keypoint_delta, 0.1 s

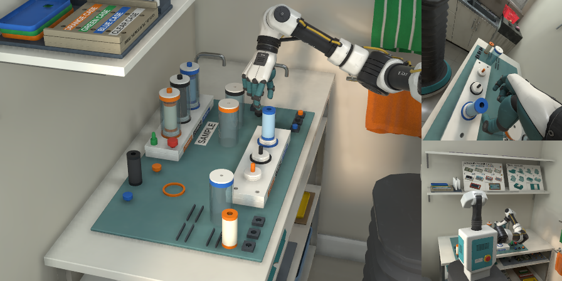R 139 896 1702, 5 100 -3, -47 0 -88, 40, tips 15 9 116, 15 85 117, 7 44 74, -10 40 65, -22 40 58. Base. Camera 1889, 0 51 86, 100 1 0

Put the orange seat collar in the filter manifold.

R463489471507500498488500500t499500500i500500500m500500500r500500501l500499501 B500500500
